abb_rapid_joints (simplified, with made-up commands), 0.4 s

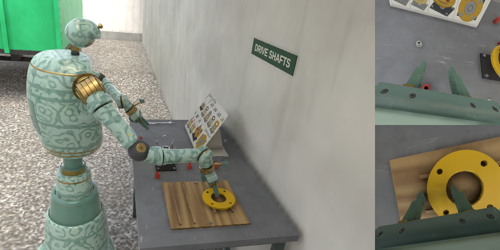R joints 31 40 -12 59 60 -75 -153, 533 -535 30, 37 -10 -92, -28 -96 -1, 58. L joints 59 37 -92 118 33 -77 -84, 452 74 112, 65 -26 -71, -37 -93 0, 49. Torso joints 425. Base. Camera -274 -1474 890, 50 77 -40, 85 -51 10
T_ROB_R: MoveAbsJ [31.0,40.4,-12.3,59.1,60.4,-75.0,-153.1], v10, fine, tool0;
T_ROB_R: g_MoveTo 57.9;
T_ROB_L: MoveAbsJ [58.7,37.5,-92.3,118.0,32.9,-76.6,-84.4], v10, fine, tool0;
T_ROB_L: g_MoveTo 48.8;
Set_torso [424.8];
Set_base [0.0,0.0,0.0];

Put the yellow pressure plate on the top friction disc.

T_ROB_R: MoveAbsJ [31.1,40.2,-12.4,58.5,60.3,-74.5,-153.6], v10, fine, tool0;
T_ROB_R: g_MoveTo 0.4;
